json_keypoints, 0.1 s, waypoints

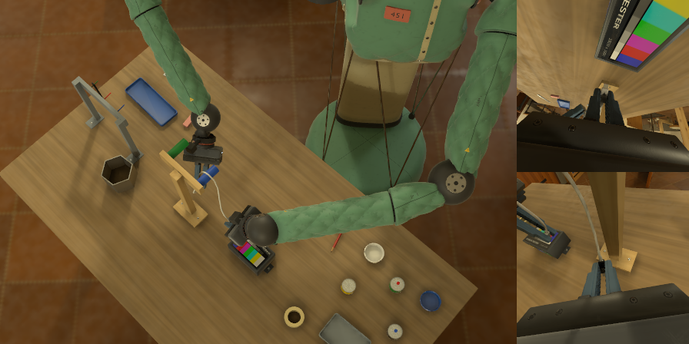R 516 -580 93, 77 -6 -64, -8 -100 0, 10. L 633 -476 97, -33 -52 -79, 85 -53 0, 10. Camera 1173 -274 1787, -39 -7 -92, -8 100 -4
{"right": {"points": [423.2, -573.1, 169.2, 516.7, -565.2, 92.9, 514.4, -595.0, 92.8]}, "left": {"points": [671.5, -413.4, 191.9, 645.2, -483.8, 97.1, 619.9, -468.0, 97.1]}}

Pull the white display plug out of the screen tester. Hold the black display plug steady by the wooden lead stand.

{"right": {"points": [432.6, -562.2, 161.4, 527.3, -559.1, 87.2, 525.8, -579.4, 87.1]}, "left": {"points": [647.8, -429.9, 167.0, 616.4, -505.8, 79.0, 599.0, -496.1, 79.1]}}
